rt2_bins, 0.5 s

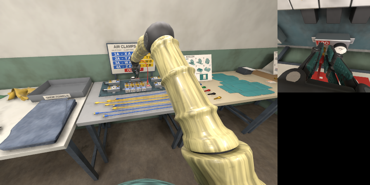R 1051 -310 85, 45 -21 -87, 44 90 1, 13. Base. Head -18 34. Camera 134 -28 509, 78 -26 -57, -32 -95 0

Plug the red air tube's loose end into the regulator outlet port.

0 128 128 125 129 127 128 255 128 128 128 128 128
